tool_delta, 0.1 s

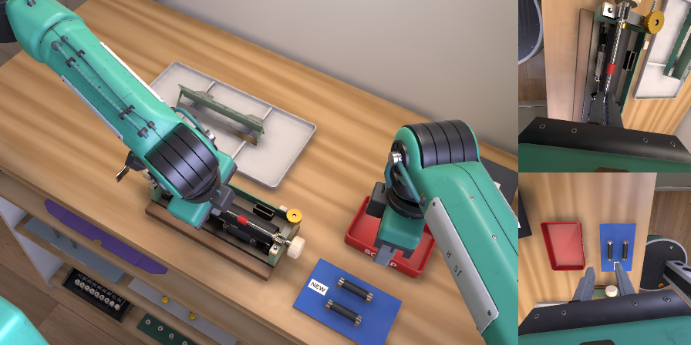R 212 655 354, -1 100 0, -36 -1 -93, 34. L -34 727 458, 17 94 29, 47 -33 81, 5. Base. Camera 812, 4 81 59, 100 -5 0

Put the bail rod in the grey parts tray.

R500500500 L502511478500500500496 B500500500
